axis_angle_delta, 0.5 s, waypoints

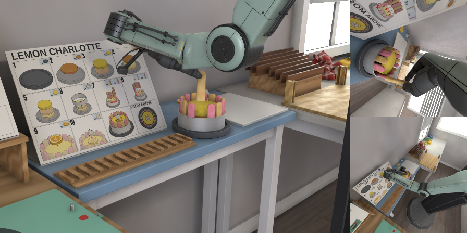R 184 -464 189, -79 38 -47, -40 -91 -7, 0, tips 20 41 148, 22 67 150, 8 55 76, -13 52 68. Base. Camera 589 749 486, -26 -91 -32, -96 27 2

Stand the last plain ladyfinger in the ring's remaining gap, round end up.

position: -0.4 0.0 -0.5; rotation: -0.73 0.35 -0.58 2.7; gripper: 0.1; thumb: 0.1 0.5 -0.1; index: 0.1 -0.5 -0.1; middle: 0.0 -0.1 0.1; ring: 0.0 0.0 0.0
base: 0.1 0.0 0.0
